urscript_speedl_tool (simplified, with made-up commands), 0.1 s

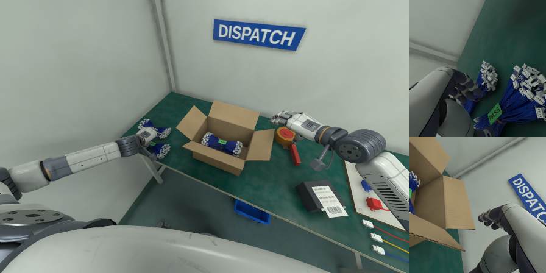R 318 408 372, 2 83 55, -65 -41 64, 96, tips 15 -12 123, 21 106 124, 4 106 125, -13 107 122, -28 104 102. L -295 592 466, -30 89 35, -49 18 -86, 55, tips 15 -11 124, 21 -82 125, 4 -82 125, -12 -83 122, -27 -84 109. Base. Camera 664, 0 77 64, 100 0 0

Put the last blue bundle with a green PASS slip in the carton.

right: speedl(in_tool([0.000, 0.000, 0.000, 0.00, 0.00, 0.00]), a=5)
right: rq_move(0)
right: set_thumb([0.000, 0.000, 0.000])
right: set_index([0.000, 0.000, 0.000])
right: set_middle([0.000, 0.000, 0.000])
right: set_ring([0.000, 0.000, 0.000])
right: set_little([0.000, 0.000, 0.000])
left: speedl(in_tool([0.031, 0.008, 0.095, -0.06, -0.02, -0.12]), a=5)
left: rq_move(132)
left: set_thumb([0.000, -0.021, 0.000])
left: set_index([0.000, 0.023, 0.000])
left: set_middle([0.000, 0.022, 0.000])
left: set_ring([0.000, 0.023, 0.000])
left: set_little([0.001, 0.019, 0.001])
set_base([0.000, 0.000, 0.00])
